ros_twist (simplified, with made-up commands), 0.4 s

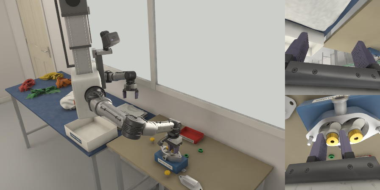R 452 -439 121, 0 0 -100, -50 86 0, 30. L 326 221 190, -14 -32 -94, 79 -61 9, 94. Base. Camera -3 -1705 1173, 19 87 -45, 97 -25 -6

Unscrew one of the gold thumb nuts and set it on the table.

right_twist: {linear: {x: 0.000, y: 0.000, z: 0.000}, angular: {x: -0.01, y: 0.00, z: -2.24}}
right_gripper: {position: 0.030}
left_twist: {linear: {x: 0.000, y: 0.000, z: 0.000}, angular: {x: 0.00, y: 0.00, z: 0.00}}
left_gripper: {position: 0.094}
cmd_vel: {linear: {x: 0.000, y: 0.000}, angular: {z: 0.000}}
